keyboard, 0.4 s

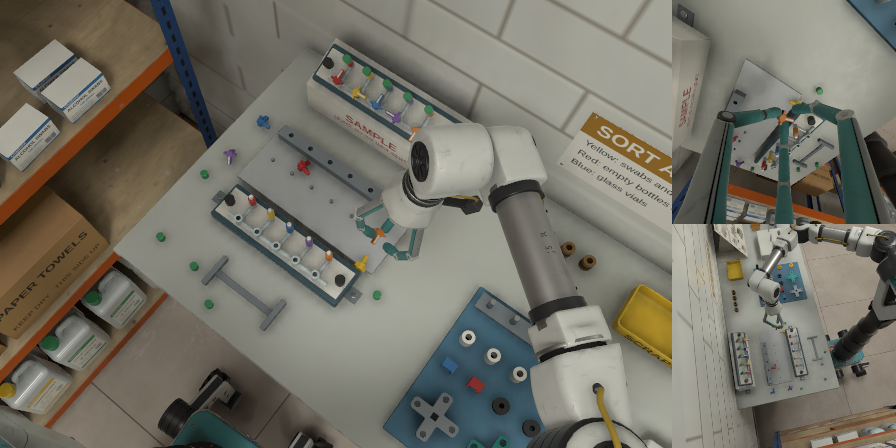R 77 902 355, -19 98 6, -56 -6 -82, 17, tips 0 -11 200, 18 10 199, -12 7 200. Base. Camera 1006, 0 92 38, 100 0 0

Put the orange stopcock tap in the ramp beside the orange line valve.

> a65 r5 s31 k13 e25 l3 x15
